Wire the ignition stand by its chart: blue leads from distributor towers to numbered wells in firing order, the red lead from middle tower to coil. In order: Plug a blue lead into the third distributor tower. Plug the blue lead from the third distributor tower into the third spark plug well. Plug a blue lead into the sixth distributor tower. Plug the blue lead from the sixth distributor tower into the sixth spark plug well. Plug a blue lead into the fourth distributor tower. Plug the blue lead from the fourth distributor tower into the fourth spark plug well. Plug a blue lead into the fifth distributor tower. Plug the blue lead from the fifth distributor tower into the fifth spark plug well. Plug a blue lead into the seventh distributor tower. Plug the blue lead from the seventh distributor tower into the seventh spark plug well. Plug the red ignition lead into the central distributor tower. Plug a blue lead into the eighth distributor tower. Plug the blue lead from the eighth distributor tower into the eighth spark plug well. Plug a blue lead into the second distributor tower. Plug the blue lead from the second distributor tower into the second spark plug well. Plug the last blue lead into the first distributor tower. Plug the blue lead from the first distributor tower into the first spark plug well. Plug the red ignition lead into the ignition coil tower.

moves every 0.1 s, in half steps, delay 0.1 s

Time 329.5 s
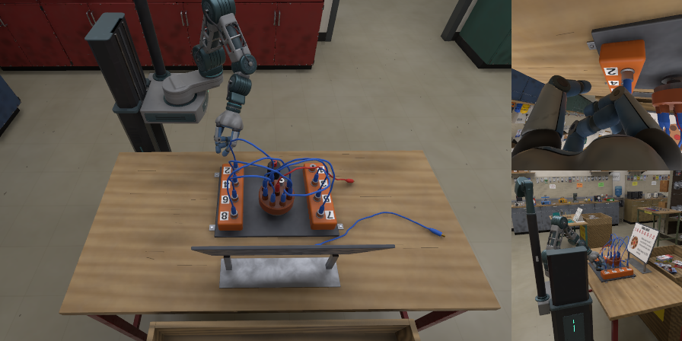C551 R467713447473571435556457429025t500473658i485500630m500518657r523500597e467614530

R492494506481548448500
R492492506485546446500
R489492506490544445500
R486492506494542443500
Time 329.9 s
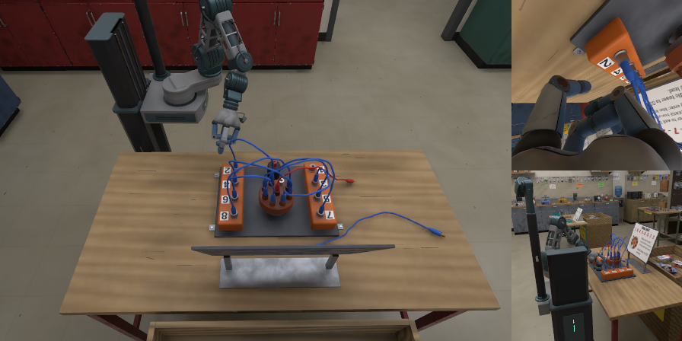C551 R465712448476572435509435425025t500473658i485500630m500518657r523500597e464613533

R482490507498542442500
R477490509504544442500
R472490512509544442500
R463490514514542446500
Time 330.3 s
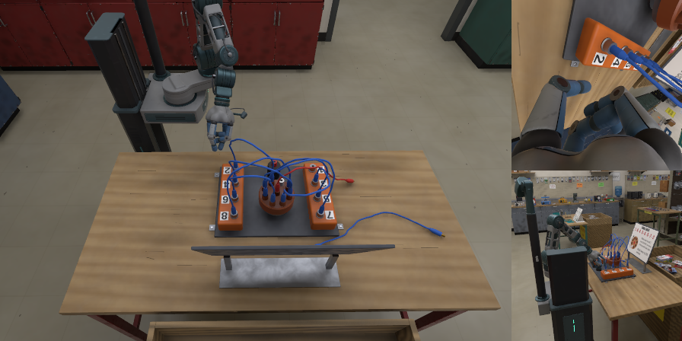C551 R461710450488579440458441431025t500473658i485500630m500518657r523500597e456609538

R448488522512536456500
R441490526512528467500
R461494520507514482500
R485498507503504494500
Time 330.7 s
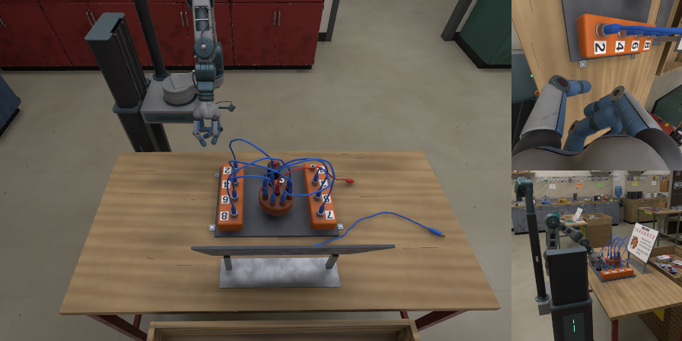C551 R451708455499585447428463442025t500473658i485500630m500518657r523500597e450607545

hold
hold
hold
B506500502
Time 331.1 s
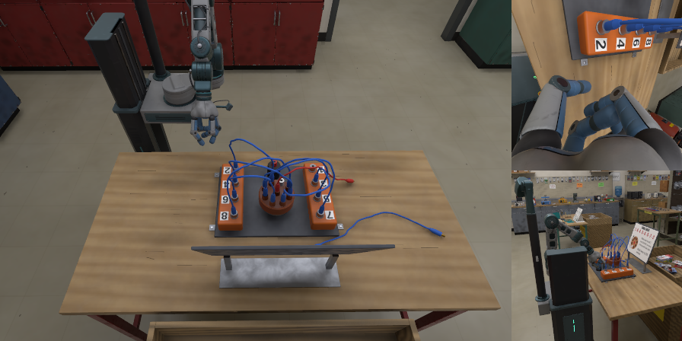C551 R451708455499585448427464442025t500473658i485500630m500518657r523500597e450607546

B516500505
B527500509
B537500513
B547501517
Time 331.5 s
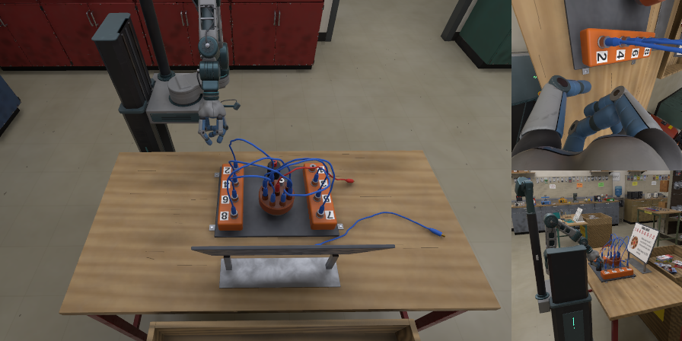C551 R460708456500585448428464441025t500473658i485500630m500518657r523500597e456607546

B554501519
B560501519
B564501520
B566501522
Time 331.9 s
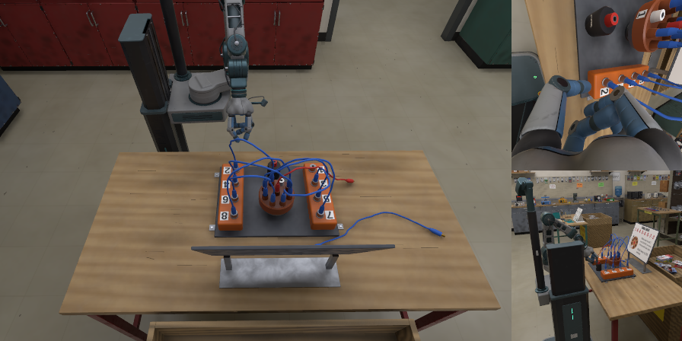C551 R489708460503585448432464437025t500473658i485500630m500518657r523500597e479607550

B565502522
B562501521
B558501518
B552501516
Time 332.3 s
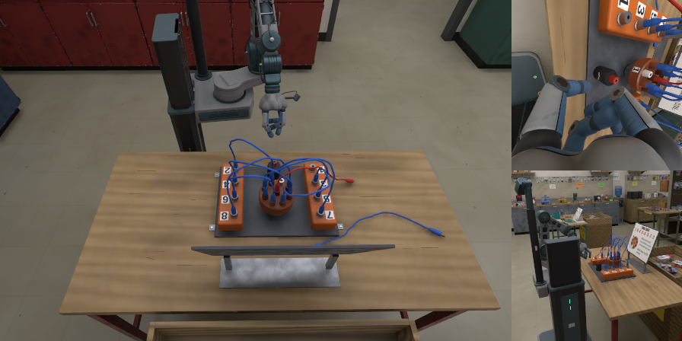C551 R522708467506585448436464432025t500473658i485500630m500518657r523500597e506607556

B544501515
B535501510
B525500506
B513500502
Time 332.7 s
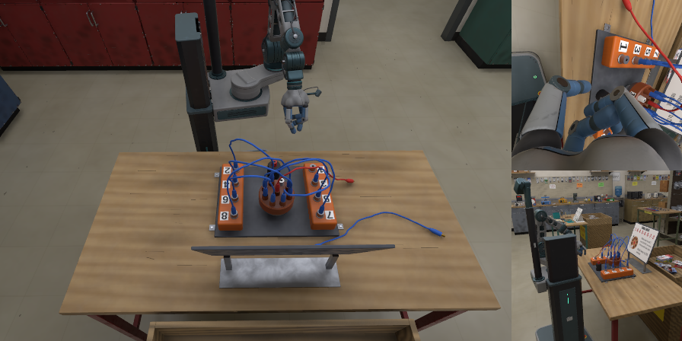C551 R542708473508585449439464430025t500473658i485500630m500518657r523500597e525607561

R499500499501500499500 B506500500
B510500498
R500500500 B520500494
B532500490
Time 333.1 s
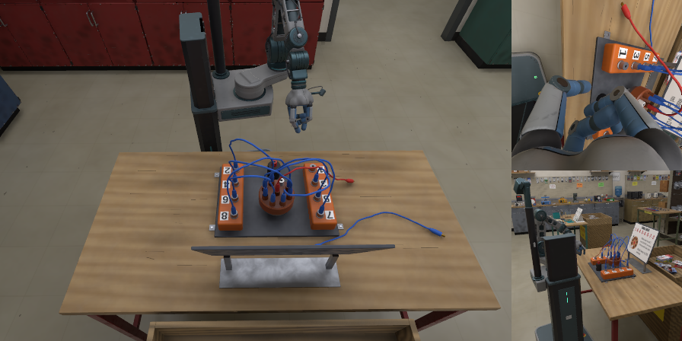C551 R547708473509586449439464430025t500473658i485500630m500518657r523500597e530607562

B542500486
B550499484
R503500500 B556499481
B562499482
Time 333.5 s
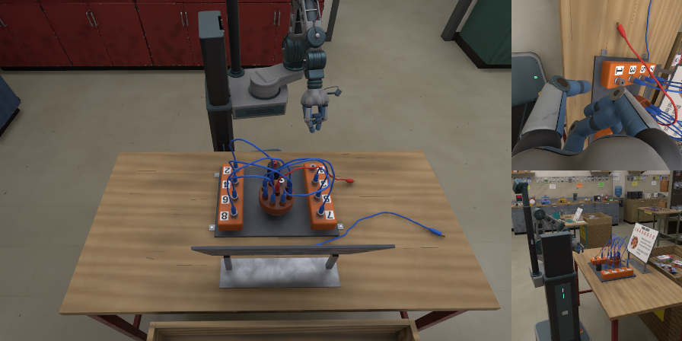C551 R564708474506586449436464432025t500473658i485500630m500518657r523500597e548607563

B565499481
B565499480
B564499481
B561499482
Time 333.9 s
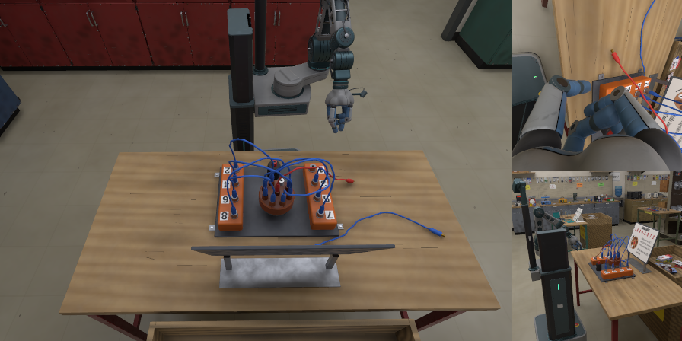C551 R588708473503586448432464436025t500473658i485500630m500518657r523500597e576607563

B556499483
B549499485
B540500489
B530500492
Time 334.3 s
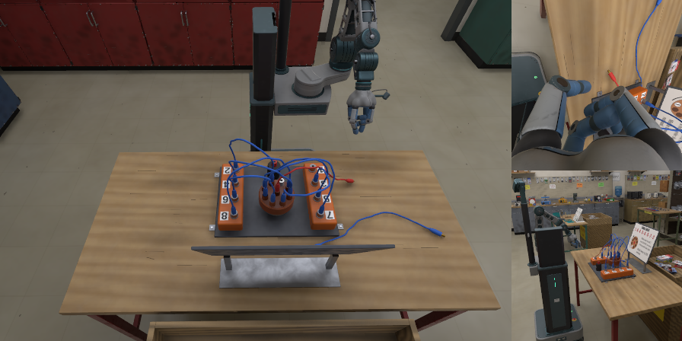C551 R607708471501586448429464440025t500473658i485500630m500518657r523500597e602607561

B520500494
B509500496
hold
hold
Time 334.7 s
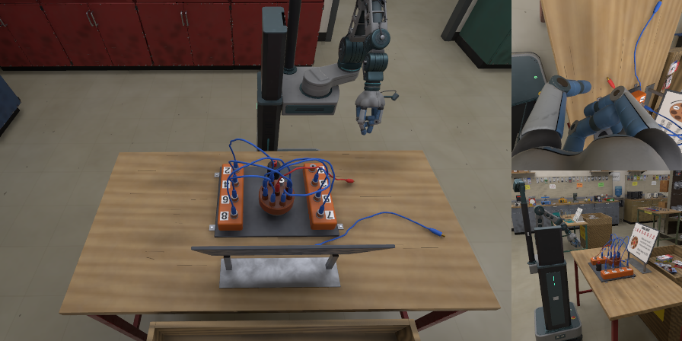C551 R613708470500586448428464441025t500473658i485500630m500518657r523500597e612607560

hold
hold
hold
R518510467501498499500
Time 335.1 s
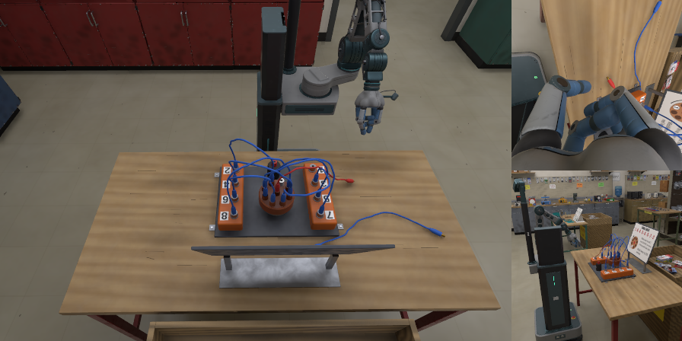C551 R613708470500586448428464441025t500473658i485500630m500518657r523500597e611607560

R536520432501498496500
R546528410503496491500
R547526409503492489500
R550526409504490484500
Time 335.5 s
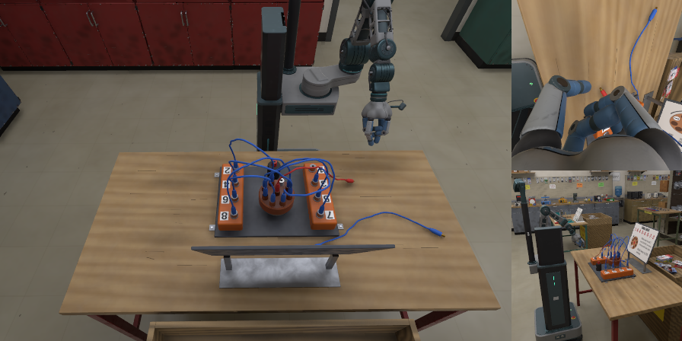C551 R619711458503586449428467439025t500473658i485500630m500518657r523500597e613608546

R550526406505488480500
R549526405504486479500
R547526406504486479500e493542398
R547526406503488480500
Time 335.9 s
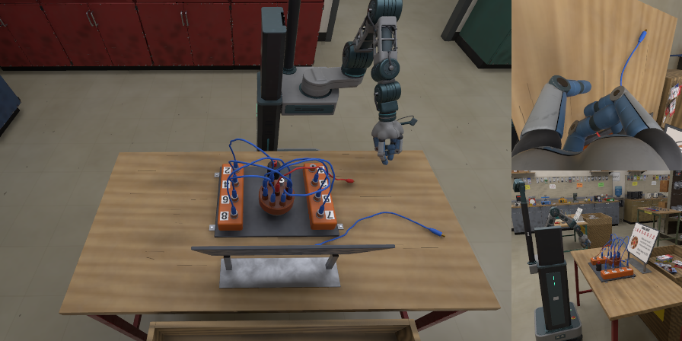C551 R631718436520587454430480432025t500473658i485500630m500518657r523500597e614614524

R549526408503488483500
R550526406503490483500
R549528405504490482500
R549528405504488479500
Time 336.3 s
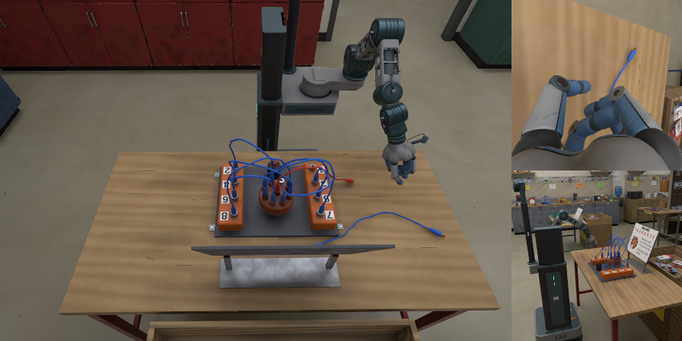C551 R640723419532585458433489427025t500473658i485500630m500518657r523500597e614624503

R549526405504488479500
R549526405504488479500
R549526408504488479500
R547526409504490482500
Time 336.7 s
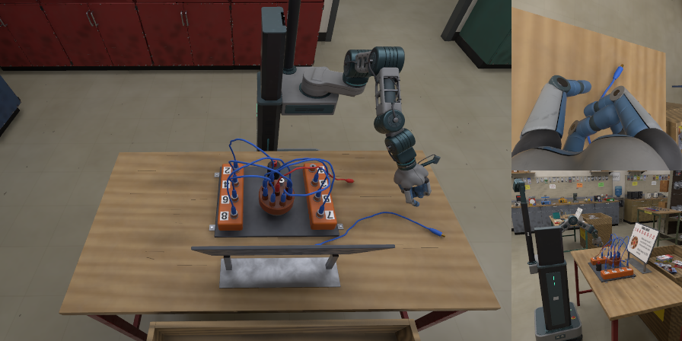C551 R652729397548581466439502420025t500473658i485500630m500518657r523500597e611637480

R546524410503492486500
R542522423498494490500
R532518439
R519508466499500496500
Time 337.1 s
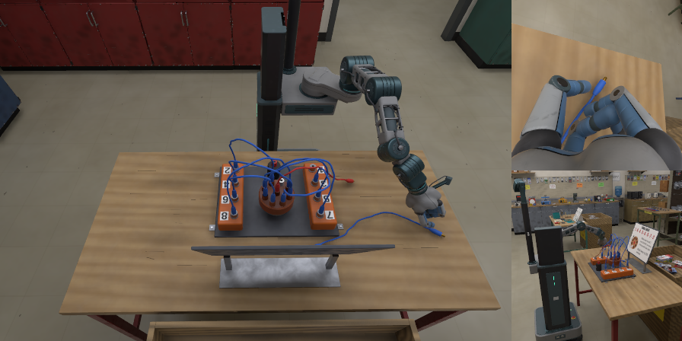C551 R660734379556577470444509417025t500473658i485500630m500518657r523500597e609653461

R507500487
hold
hold
hold
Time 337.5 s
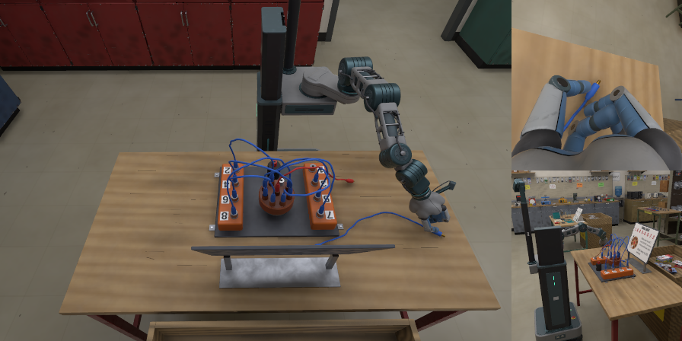C551 R662735376557576470444509418025t500473658i485500630m500518657r523500597e609658457

R506520491499502501500
R511540486499504501500
R515546484
R510534487
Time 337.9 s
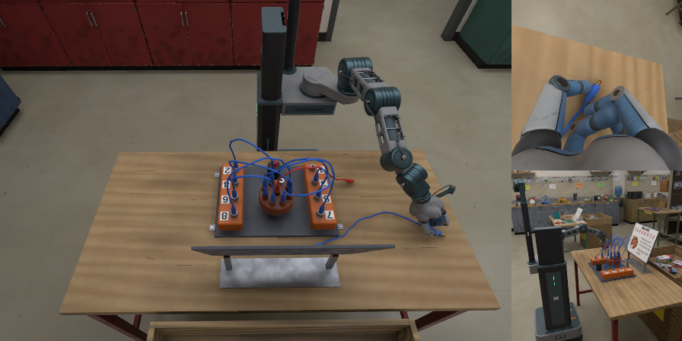C551 R664740374556577469443509418025t500473658i485500630m500518657r523500597e610661456

R507522493
R503516497
Rm500501501
Rm500503502
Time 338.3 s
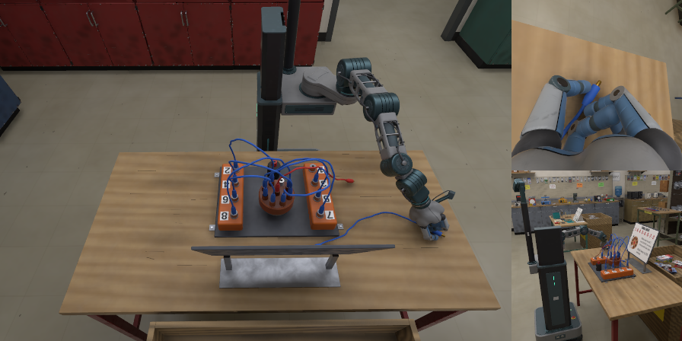C551 R664744373556576468443508419023t500473658i485500630m500516656r523500597e610665454

Rm500505503
Rm500507504
Rm500508504
Rt500512500m500502502
R503510503t500515498m500489497
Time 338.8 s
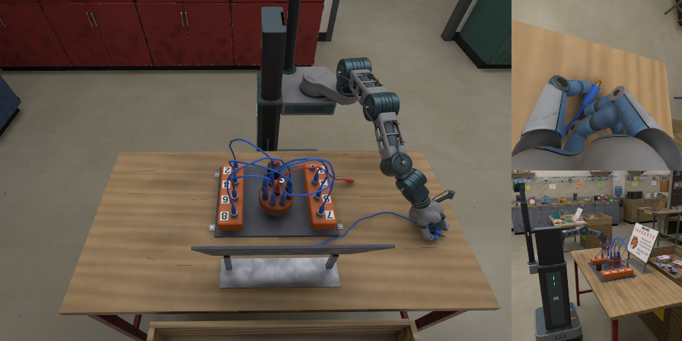C551 R664744373556576467442508419023t500473658i485500630m500516657r523500597e610665454

Rt500515498m500484492
Rt500517495
Rt500518494
hold
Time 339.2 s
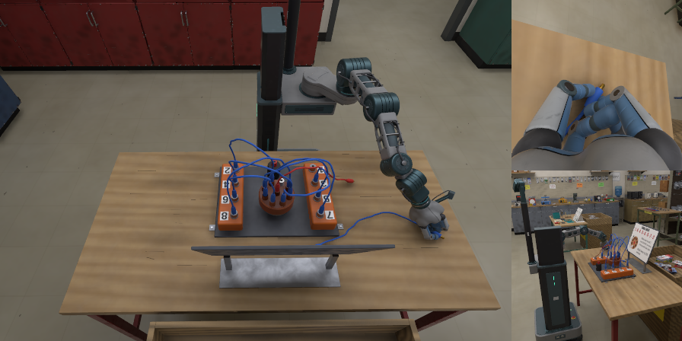C551 R664744372556576467442508419010t500483658i485500630m500513656r523500597e610665454

Rm500485491
Rt500514493
R499510499
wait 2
R499496499
R500480497500500500500
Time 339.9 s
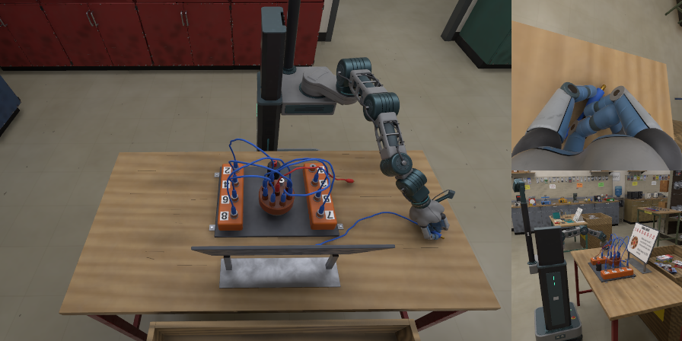C551 R665744373557576468443508418009t500487659i485500630m500515657r523500597e610665454

R510452490492492500500
R520428486483484500500
R521414496473472502500e502472516
R519406513463464503500
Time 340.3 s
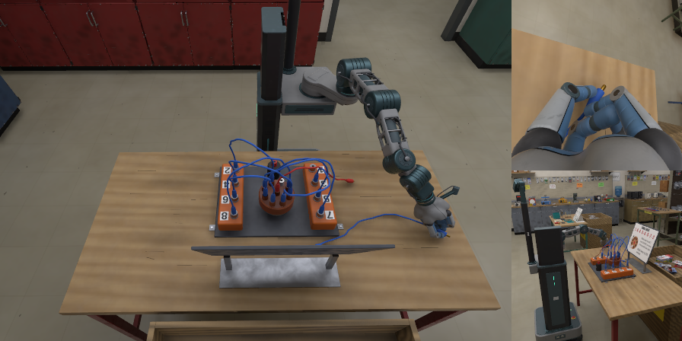C551 R667735371558574467447503415010t500487659i485500630m500516657r523500597e610662455

R513404530456458505500
R509410540453458508500
R500416545455460509500
R498418554455460512500
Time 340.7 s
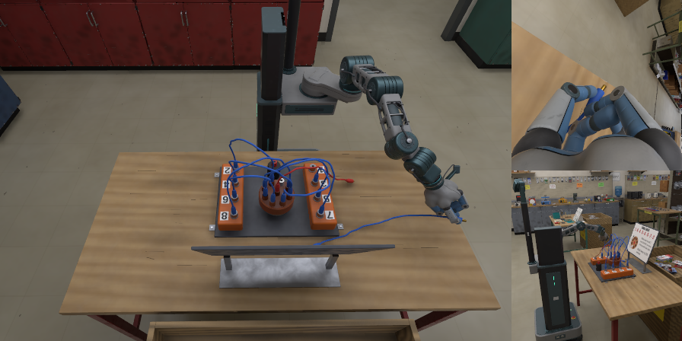C551 R670715376565566463473474407009t500487659i485500630m500516657r523500597e611652463

R492420557455460515500
R489422560455462517500e498454565
R486424562456464519500e498458574
R485426567456464519500
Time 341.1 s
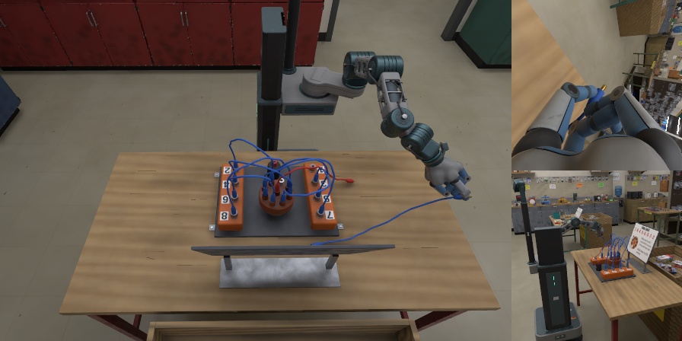C551 R668698387569561461503443418009t500487659i485500630m500516657r523500597e610641476

R481428568458464520500
R475430568458466523500
R474432572461466526500
R471434575462466527500
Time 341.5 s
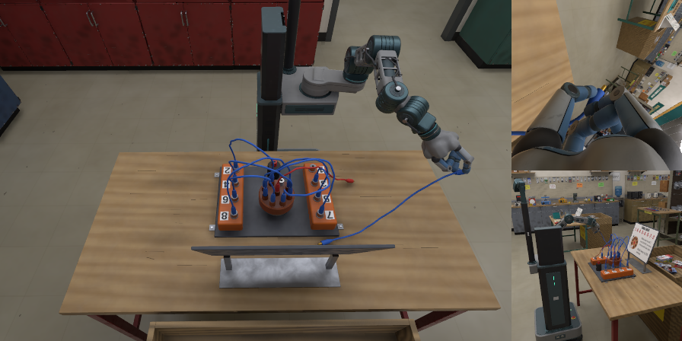C551 R665683401570559459531423444009t500487659i485500630m500516657r523500597e610631492

R467436574462468527500
R463438575464468529500
R461440577466470531500
R458442577469470534500
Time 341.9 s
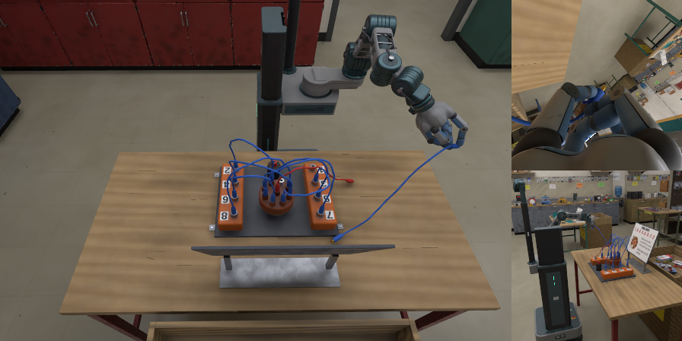C551 R658669417568561458557421477010t500487659i485500630m500516657r523500597e608622509

R454444578471470536500
R448448578473472536500
R444452577476472538500
R441456577479474541500
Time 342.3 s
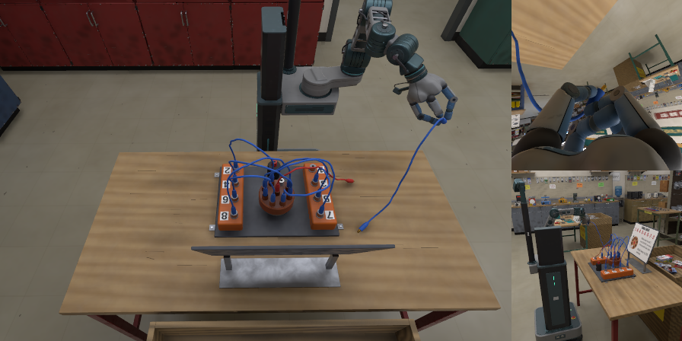C551 R649657434560567457576436507010t500487659i485500630m500516657r523500597e607615526

R437458573482476541500
R433462574485476544500
R426468570489478545500
R423474567491482547500
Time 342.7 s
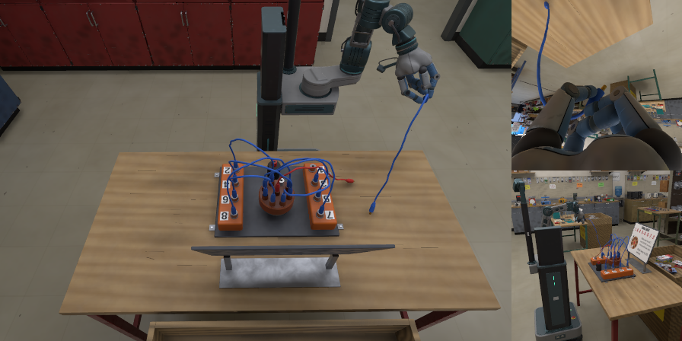C551 R636648450546577457588463529009t500487659i485500630m500516657r523500597e607610540

R416480563492486545500
R411486559496488544500
R406496550498494542500
R400504542498498542500
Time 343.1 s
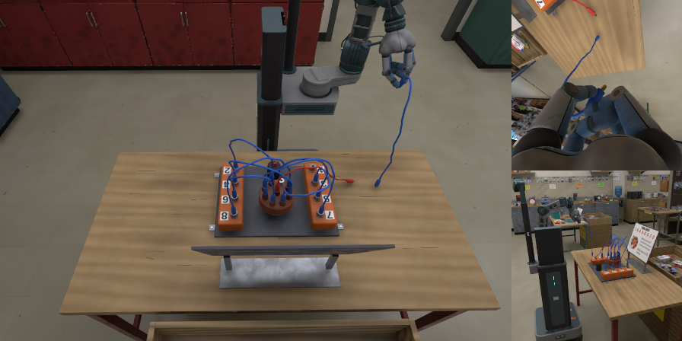C551 R618644464525586456591495541009t500487659i485500630m500516657r523500597e609607550

R396512538498504540500
R393520526498510534500
R393530512497514528500
R393536504493518524500
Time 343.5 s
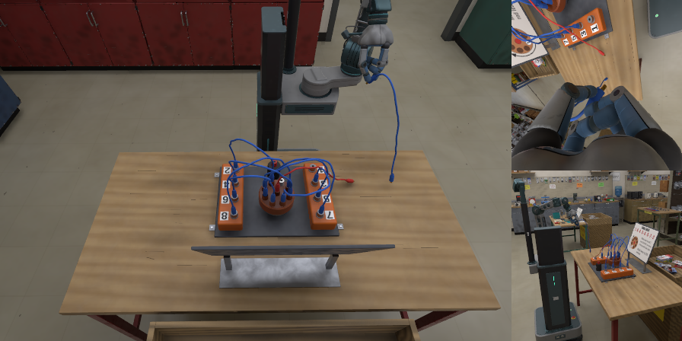C551 R597646472501589454589520540009t500487659i485500630m500516657r523500597e619607562

R394544494490522518500
R398550484489526511500
R402556474487528507500
R406560467483528503500
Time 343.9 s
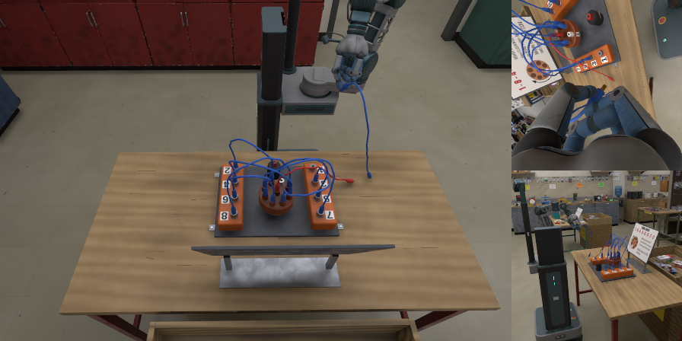C551 R575655471484585450591533526009t500487659i485500630m500516657r523500597e631611555

R412562458482528499500
R416564454480528495500
R422566448479528493500
R427568443479528490500
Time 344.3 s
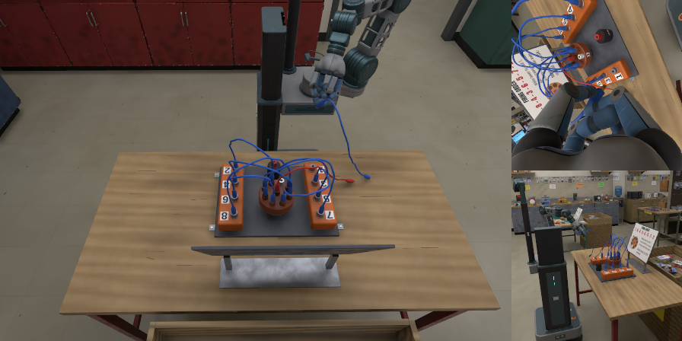C551 R556668463475579444594534505009t500488659i485500630m500516657r523500597e628610543

R434570438476528488500
R437570436476526485500
R444570431476524485500
R448572427476524482500
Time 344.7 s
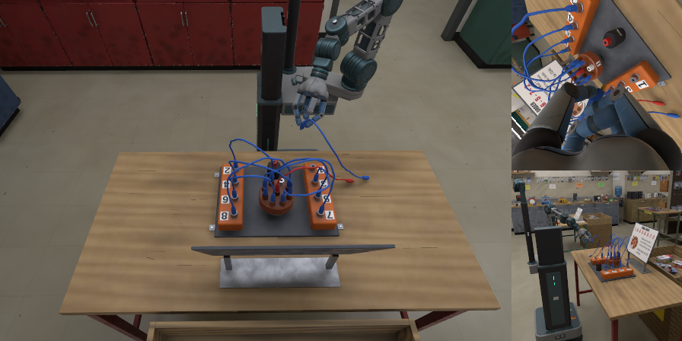C551 R543680452470573438595526485009t500488659i485500630m500516657r523500597e613607531

R455572423476522482500
R461570420480520483500
R468560418486514489500
R472546420490508493500
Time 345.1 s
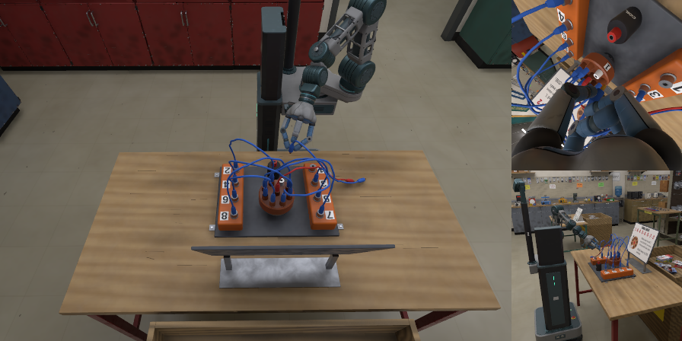C551 R533694436469566431594511468009t500488658i485500630m500516657r523500597e593608516

R475530428
R475520439
R480514452
R486512463
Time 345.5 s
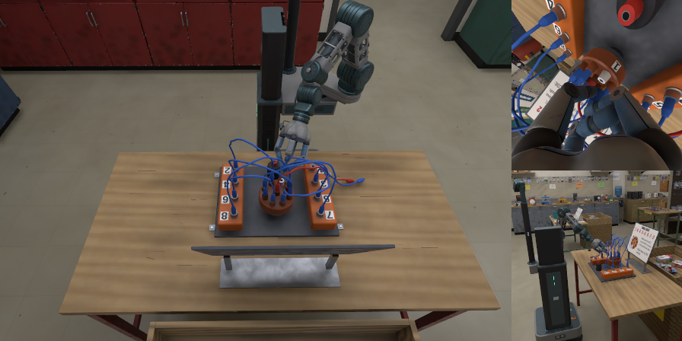C551 R526703419468563429593505463009t500488658i485500630m500516657r523500597e582613503

R491506480
hold
hold
R500500500
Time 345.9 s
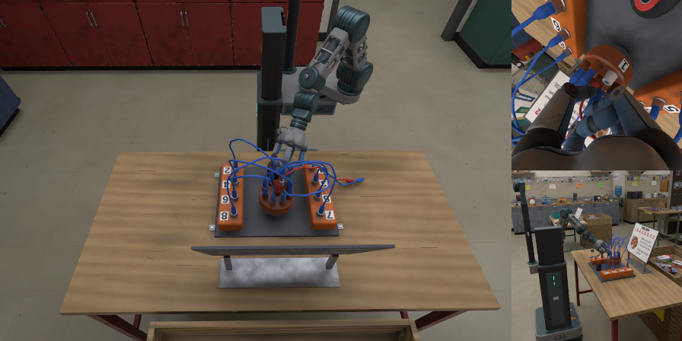C551 R524705414468563429593505463009t500488658i485500630m500516657r523500597e580615499

hold
hold
hold
R497502500504502496500
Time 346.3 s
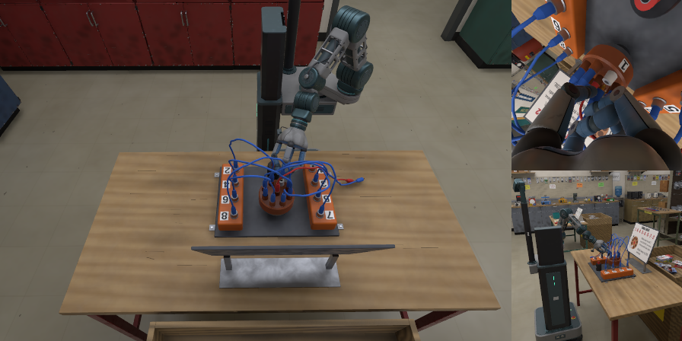C551 R524705414468563429593505463009t500488658i485500630m500516657r523500597e580615499

R497502500510504493500
R497504500508502494500
R500506500
R499510501
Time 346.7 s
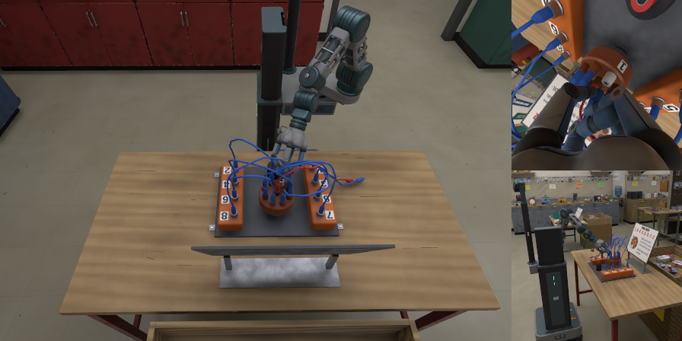C551 R524705414469567433592504461009t500488658i485500630m500516657r523500597e580615499

R500510500
R501512501
R501512501
Re491498492
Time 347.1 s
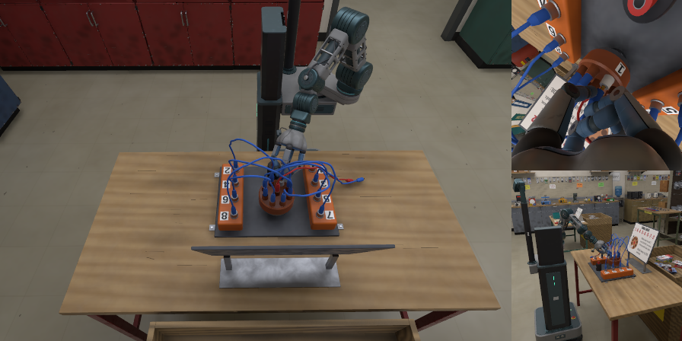C551 R524707414469567433592504462009t500488658i485500630m500516657r523500597e579615498

hold
R500506500
hold
hold
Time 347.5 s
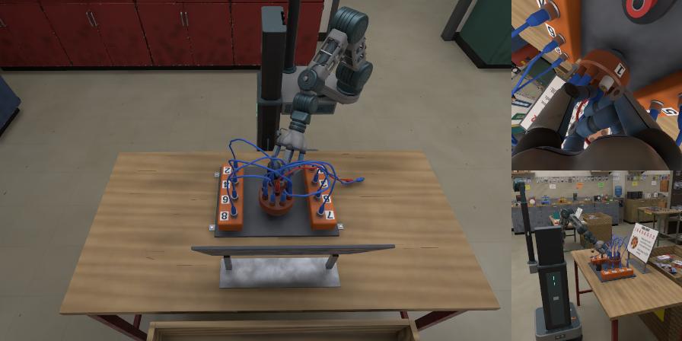C551 R524708414469567432592504462009t500488658i485500630m500517657r523500597e578615497

hold
hold
R500510500
R500516500
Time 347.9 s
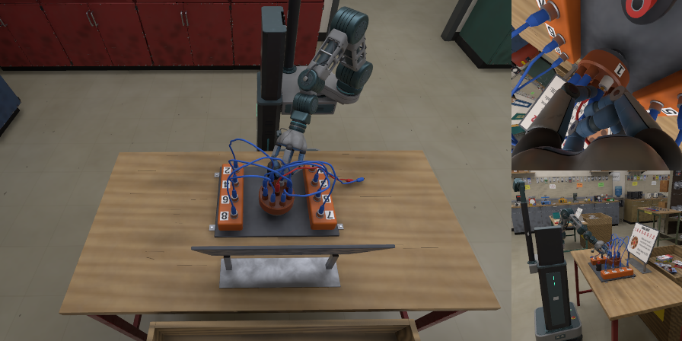C551 R524708414469567432592504462009t500488658i485500630m500517657r523500597e578615497

R500520500
R501524501
R501528501
R501530501
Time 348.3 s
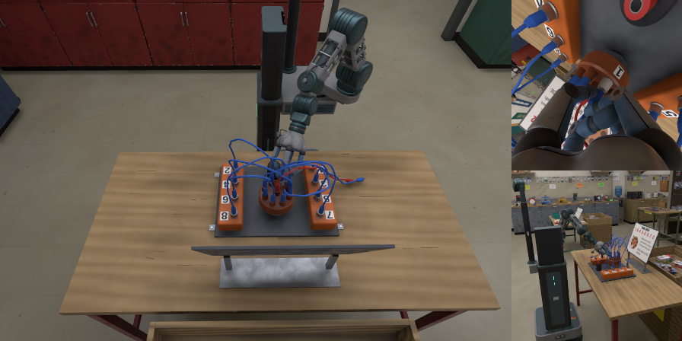C551 R524709414469566432592504462009t500488658i485500630m500517657r523500597e577615496

R500520500
R501516501
hold
hold
